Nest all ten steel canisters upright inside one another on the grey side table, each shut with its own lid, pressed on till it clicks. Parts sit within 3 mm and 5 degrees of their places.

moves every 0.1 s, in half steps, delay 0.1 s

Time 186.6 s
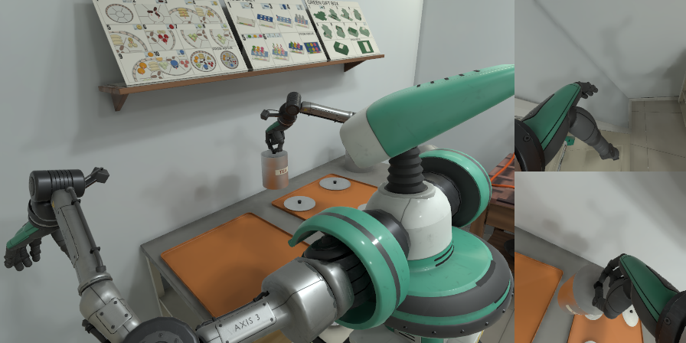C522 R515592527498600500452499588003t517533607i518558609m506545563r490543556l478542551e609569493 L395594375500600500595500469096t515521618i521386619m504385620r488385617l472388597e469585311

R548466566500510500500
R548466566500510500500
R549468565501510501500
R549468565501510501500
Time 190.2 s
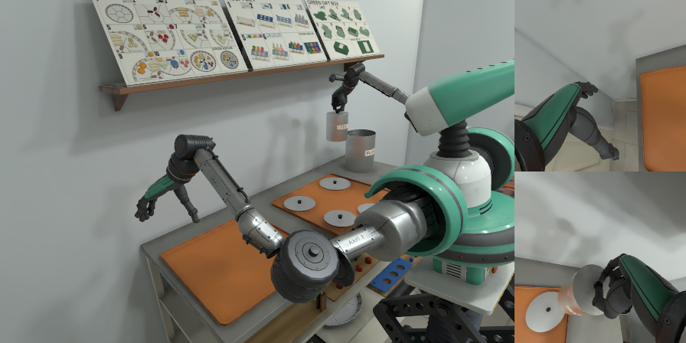C522 R599577618498600500473499596003t517533607i518558609m506545563r490543556l478542551e656563534 L446594418500600500595500469096t515521618i521386619m504385620r488385617l472388597e520585354

B500440500
B501443499
B501447500
B500452500
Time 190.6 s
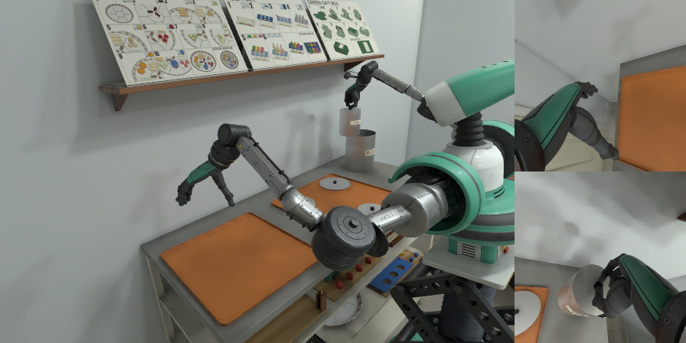C522 R620577635498600500473499596003t517533607i518558609m506545563r490543556l478542551e676563551 L466594436500600500595500469096t515521618i521386619m504385620r488385617l472388597e540585371

Rt501517489i504482486 B500457500
B501463500
B501470500
B500477500
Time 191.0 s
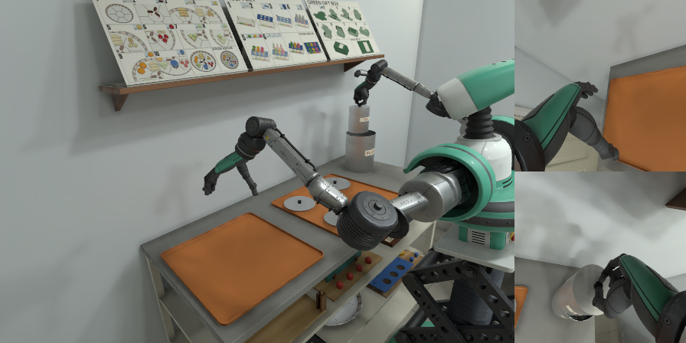C522 R634577648498600500473500596003t517533607i518558609m506545563r490543556l478542551e690563564 L481594448500600500595500469096t515521618i521386619m504385620r488385617l472388597e554585384

B500484500
B500492500
hold
hold
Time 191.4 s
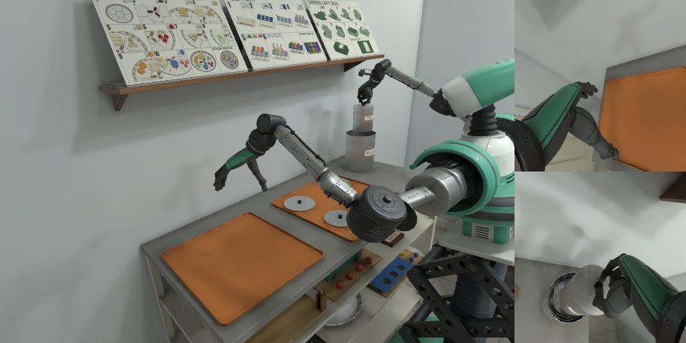C522 R640577653498600500473500596003t516533607i518558609m506545563r490543556l478542551e696563568 L487594453500600499595500469096t515521618i521386619m504385620r488385617l472388597e560585389

hold
hold
hold
hold
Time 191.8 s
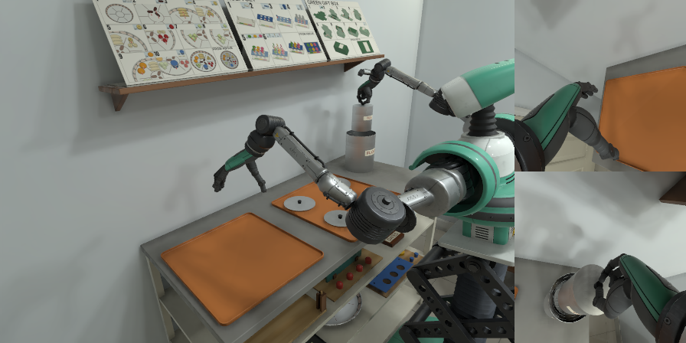C522 R639577652498600500473499596003t516533607i518558609m506545563r490543556l478542551e696563568 L486594453500600500595500469096t515521618i521386619m504385620r488385617l472388597e560585389

hold
hold
hold
hold
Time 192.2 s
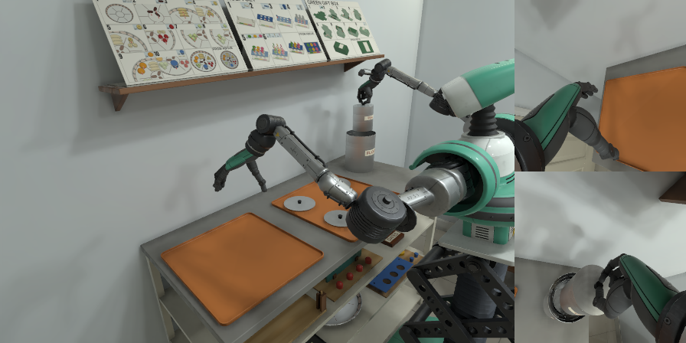C522 R639577652498600500473499596003t516533607i518558609m506545563r490543556l478542551e696563568 L486594453500600500595500469096t515521618i521386619m504385620r488385617l472388597e560585389

hold
hold
hold
hold
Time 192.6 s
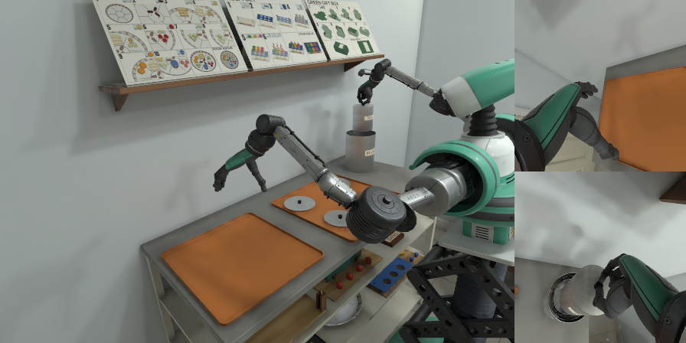C522 R640577652498600500473500596003t516533607i518558609m506545563r490543556l478542551e696563568 L486594453500600500595500469096t515521618i521386619m504385620r488385617l472388597e560585389

hold
hold
hold
hold
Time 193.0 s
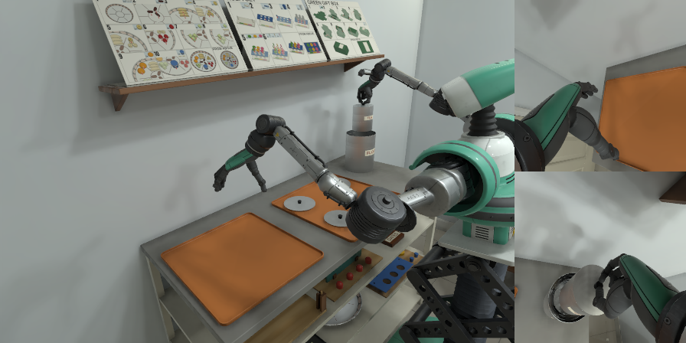C522 R639577652498600500473499596003t516533607i518558609m506545563r490543556l478542551e696563568 L486594453500600500595500469096t515521618i521386619m504385620r488385617l472388597e560585389

R497506500
R494518503
R494522503
R496520502
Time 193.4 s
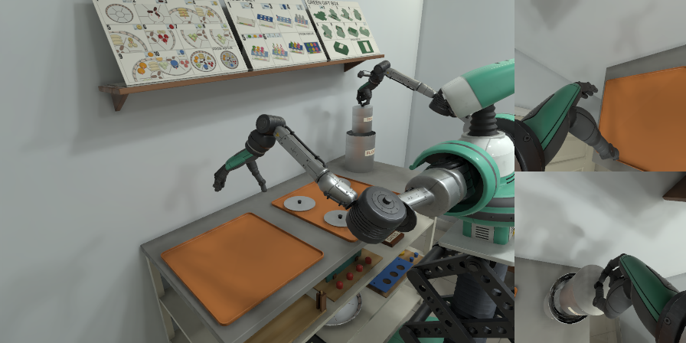C522 R639580653498600500473500596003t516533607i518558609m506545563r490543556l478542551e696564569 L486594453500600500595500469096t515521618i521386619m504385620r488385617l472388597e560585389

R499518499
R501518499
R501522499
R501528496
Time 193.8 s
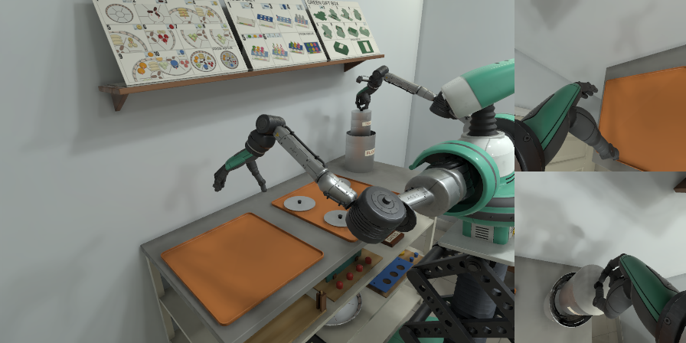C522 R638585653498600500473499596003t516534607i518558609m506545563r490543556l478542551e698567570 L486594453500600500595500469096t515521618i521386619m504385620r488385617l472388597e560585389

R503526497
R501516499
R500506497
hold
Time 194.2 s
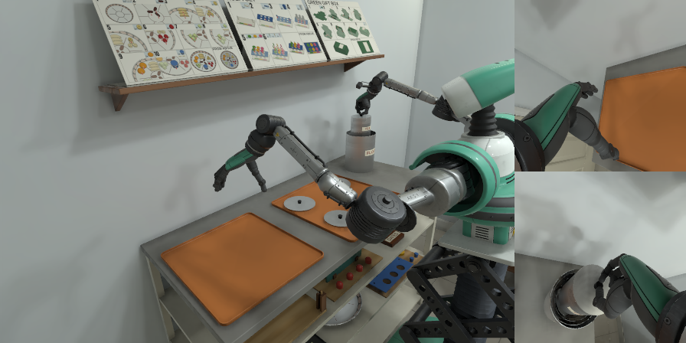C522 R638592653498600500473499596003t516533607i518558609m506545563r490543556l478542551e701571571 L486594453500600500595500469096t515521618i521386619m504385620r488385617l472388597e560585389

R501492496
hold
hold
hold
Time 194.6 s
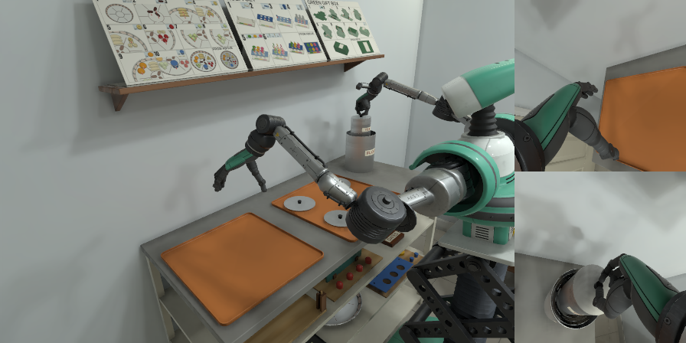C522 R638592653498600500473499596003t516534607i518558609m506545563r490543556l478542551e702571571 L486594453500600500595500469096t515521618i521386619m504385620r488385617l472388597e560585389

hold
R501490496
hold
R503490497
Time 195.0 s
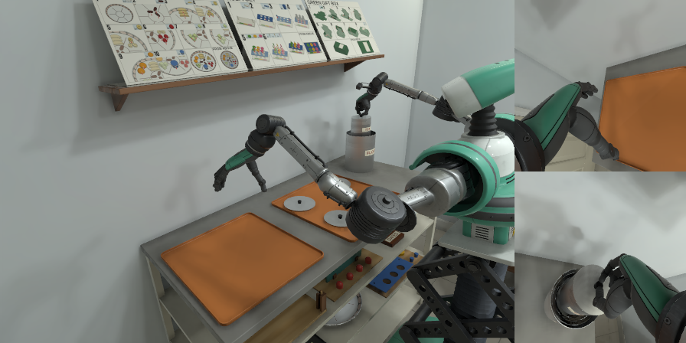C522 R638592653498600500473500596003t516533607i518558609m506545563r490543556l478542551e702571571 L486594453500600500595500469096t515521618i521386619m504385620r488385617l472388597e560585389

R503492497
hold
hold
hold
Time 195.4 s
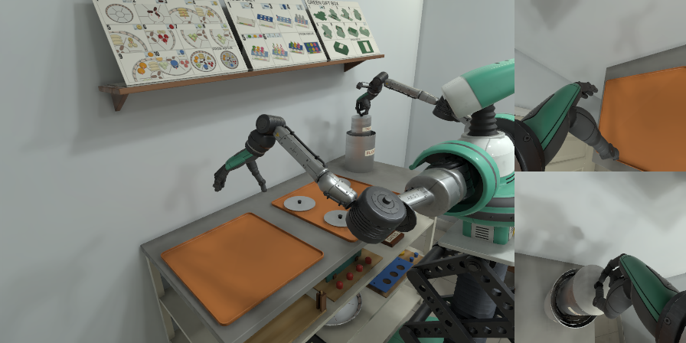C522 R638592653498600500473499596003t516534607i518558609m506545563r490543556l478542551e702571571 L486594453500600500595500469096t515521618i521386619m504385620r488385617l472388597e560585389

hold
hold
hold
R500498497
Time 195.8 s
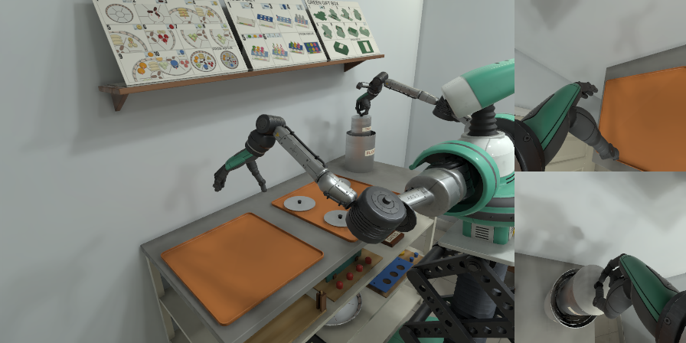C522 R638592653498600500473500596003t516534607i518558609m506545563r490543556l478542551e702571571 L486594453500600500595500469096t515521618i521386619m504385620r488385617l472388597e560585389

R500504497
R501516496
R503530497
R504546498
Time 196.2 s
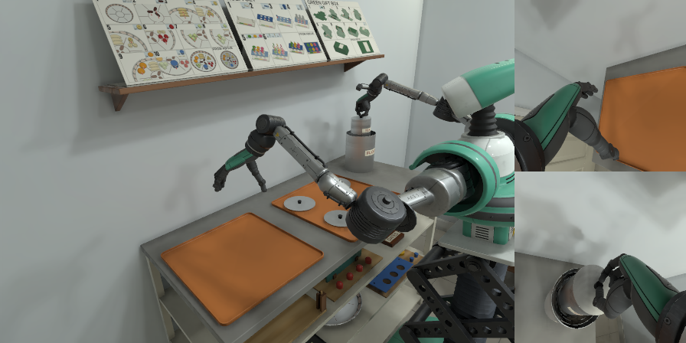C522 R638594653498600500473499596003t516533607i518558609m506545563r490543556l478542551e703572571 L486594453500600500595500469096t515521618i521386619m504385620r488385617l472388597e560585389

R503558497
R503564497499500501500
R501564499
R501564499
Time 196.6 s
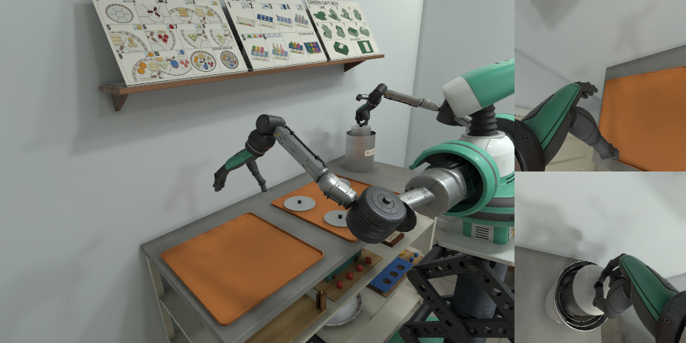C522 R639608653498600500473500596003t516534607i518558609m506545563r490543556l478542551e707578572 L486594453500600500595500469096t515521618i521386619m504385620r488385617l472388597e560585389

R503566497
R503562497
R501554499
R500540497
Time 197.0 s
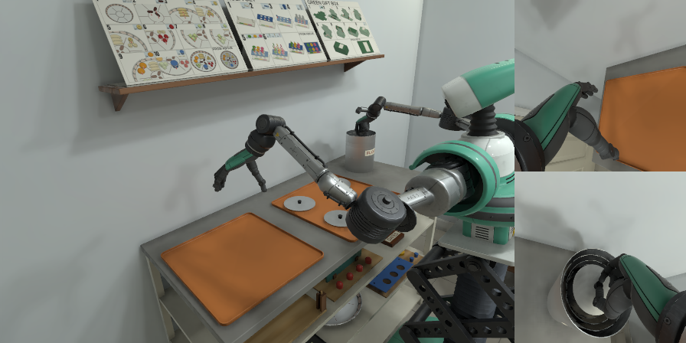C522 R639624653498600499473500596003t516533607i518558609m506545563r490543556l478542551e710584573 L486594453500600500595500469096t515521618i521386619m504385620r488385617l472388597e560585389

R500524497t503517490i504481485
R503508497
hold
R501500499
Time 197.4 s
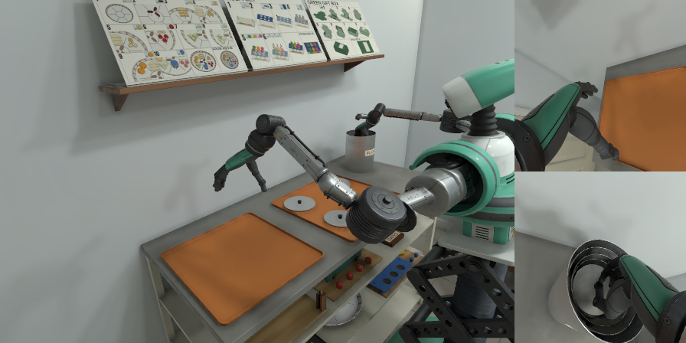C522 R639630653497600500473500596003t516533607i519558609m506545563r490543556l478542551e711586573 L486594453500600500595500469096t515521618i521386619m504385620r488385617l472388597e560585389

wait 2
R500494500
R500490500
R500490500501500501500
hold
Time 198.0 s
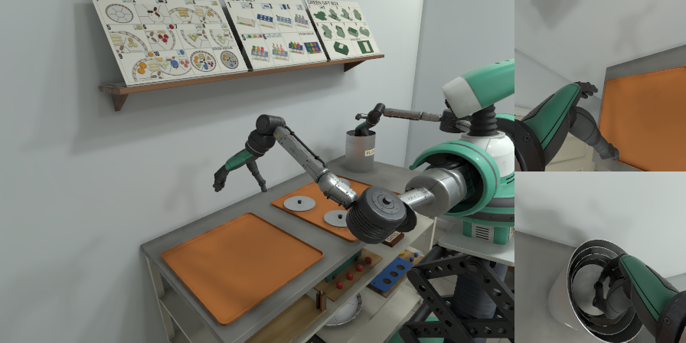C522 R639630653498600499473500596003t516533607i519558609m506545563r490543556l478542551e711586573 L486594453500600500595500469096t515521618i521386619m504385620r488385617l472388597e560585389

R500494500
R500500500
hold
hold
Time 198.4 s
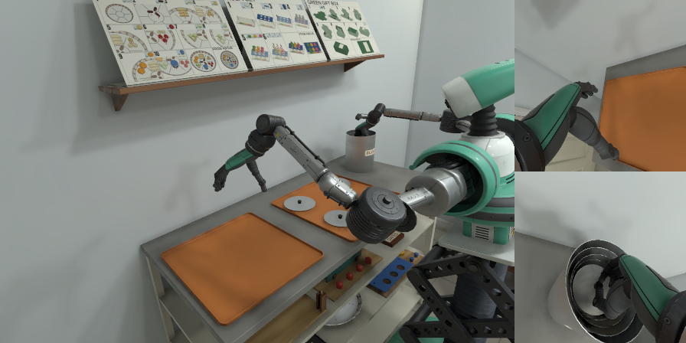C522 R639630653497600500473499596003t516533607i519558609m506545563r490543556l478542551e711586573 L486594453500600500595500469096t515521618i521386619m504385620r488385617l472388597e560585389

R501500499
hold
R501504499t502513493i503485490
R501502499t501505498i501495497
R501500499t500499500i500501500
R501498499t500498500
R500496500t500497500i500502500
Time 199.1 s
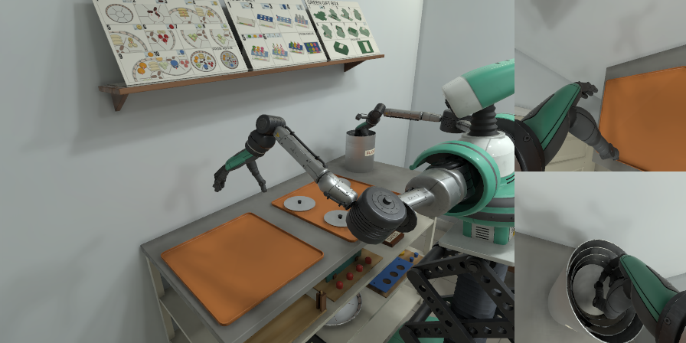C522 R639630653497600500473499596004t516533607i519559609m506545563r490543556l478542551e711586573 L486594452500600500595500469096t515521618i521386619m504385620r488385617l472388597e560585389

R500496500t500497501i500502500
R501490499t500494501i499507499m500500502r500499501l500499501
R501464499t500494500i499509499m500499506r500500503
R500434500t501496499i499506499r500499504l501498505
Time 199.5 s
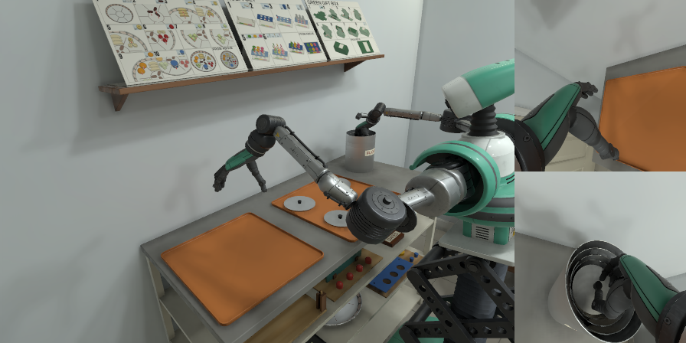C522 R639629653497600500473499596012t516528608i518564608m506545564r490543557l478542551e711586573 L486594452500600500595500469096t515521618i521386619m504385620r488385617l472388597e560585389

R498410496t501499499m500500506r500497505l500499503
R498402487500502500500m500500506r500498506l501498506
R491424454
R484458420501502499500l501499504
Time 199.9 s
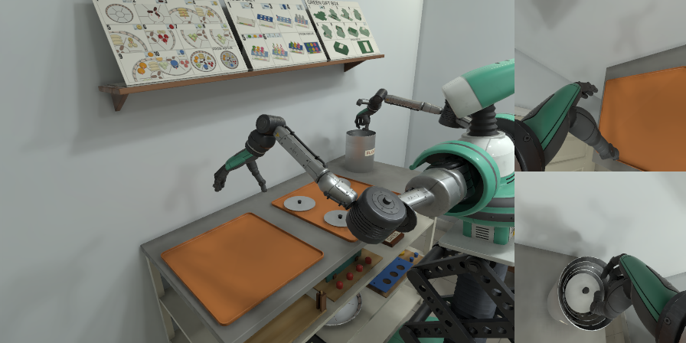C522 R638610651497600500474499597016t517525607i517568608m506544572r490540563l479539557e710580573 L486594452500600500595500469096t515521618i521386619m504385620r488385617l472388597e560585389

R483496403500504497500m500500501r500500502
R482524399
R479538399499502499500
R479544399499502499500
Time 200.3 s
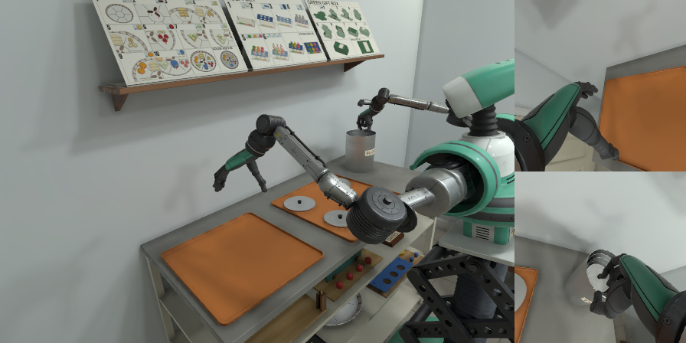C522 R634610630498600501476498597016t517525607i517568608m506544574r490541566l479539559e717579572 L486594452500600500595500469096t515521618i521386619m504385620r488385617l472388597e560585389

R480546397499504499500e513504498
R480546397
R480544397499502499500
R479544399499502499500
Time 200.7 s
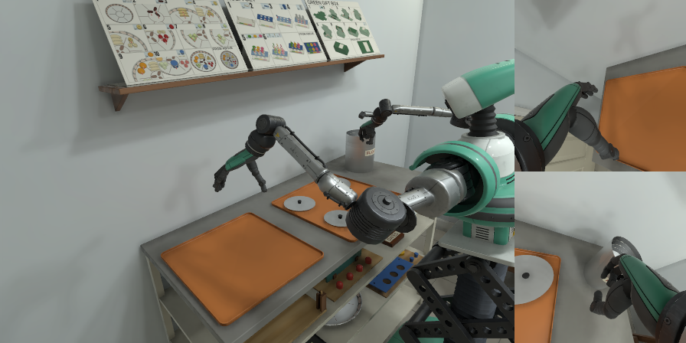C522 R630619608498600502478498598016t517525607i517568608m506544574r490541566l479539559e721581571 L486594452500600500595500469096t515521618i521386619m504385620r488385617l472388597e560585389

R478546398499504499500
R479546399
R479544399499502499500
R480544397499502499500
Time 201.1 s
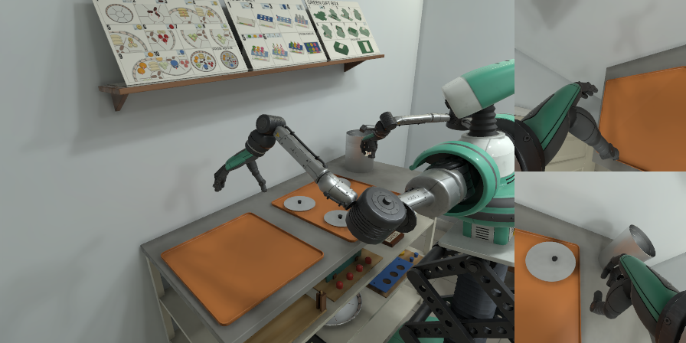C522 R625629586498600502481498598016t517525607i517568608m506544574r490541566l479539559e717583572 L486594452500600500595500469096t515521618i521386619m504385620r488385617l472388597e560585389

R480544397499504499500
R480542400
R479542402500502500500
R479542399500502500500e423512495
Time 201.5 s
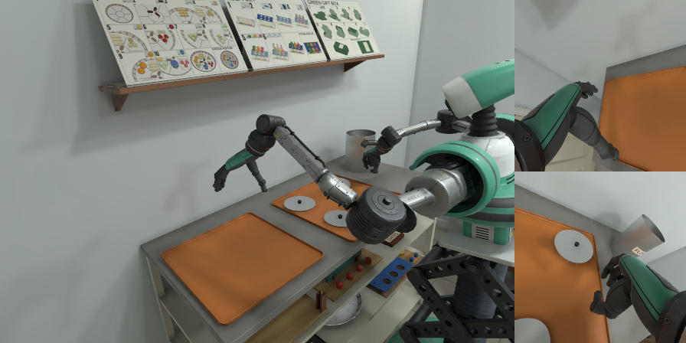C522 R621638564499600502483498598016t517525607i517568608m506544574r490541566l479539559e705586573 L486594452500600500595500469096t515521618i521386619m504385620r488385617l472388597e560585389

R479542399499502499500e413492488
R479544399499502499500e404474480
R479546402500504500500e398468471
R482548407e399468462
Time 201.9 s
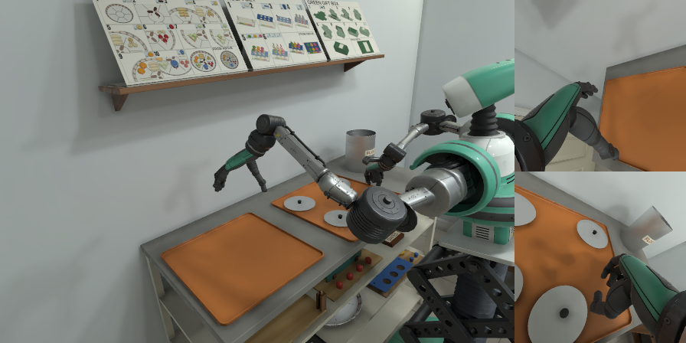C522 R616648541499600503485497599016t517525607i517568608m506544574r490541566l479539559e687585571 L486594452500600500595500469096t515521618i521386619m504385620r488385617l472388597e560585389

R487552431500502497500e418472462
R491548459e445490471
R498530482e474502484
hold
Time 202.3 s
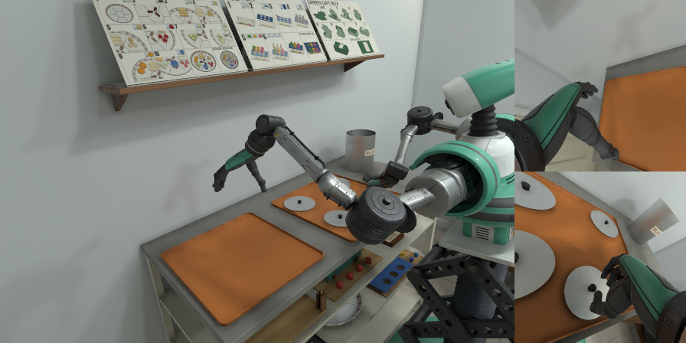C522 R614658528500600503486497599016t517525607i517568608m506544574r490541566l479539559e669581563 L486594452500600500595500469096t515521618i521386619m504385620r488385617l472388597e560585389

hold
hold
hold
hold
R499500501
